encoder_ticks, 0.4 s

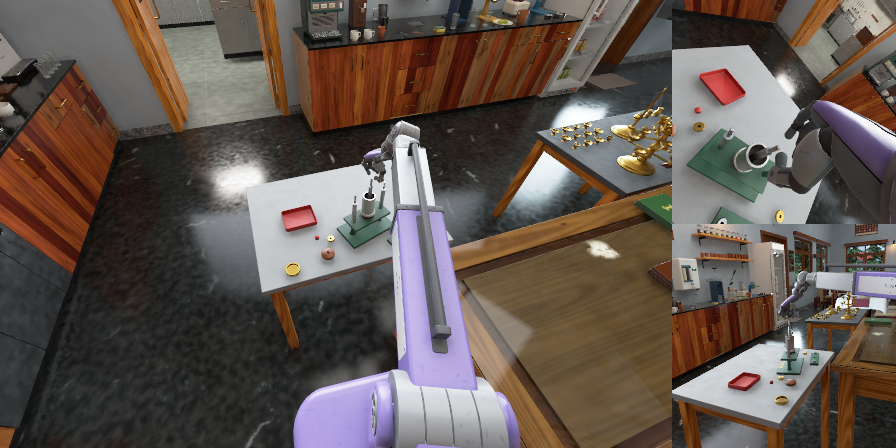R joints 17 94 181 21 -70 -42, 762 -139 278, -9 -3 -100, 92 37 -10, 9, tips 17 28 104, 18 67 105, 6 36 87, -9 32 78, -18 32 70. Torso joints 703. Base. Head -12 49. Camera 33 154 920, 64 -14 -75, -21 -98 0
2236,3118,181,2281,1255,1575,9,17,28,104,18,67,105,6,36,87,-9,32,78,-18,32,70,703,0,0,2048,1909,2605

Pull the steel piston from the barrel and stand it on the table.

2236,3063,179,2289,1307,1554,0,18,33,104,19,60,104,6,36,87,-9,31,78,-18,32,71,703,0,0,2048,1909,2605
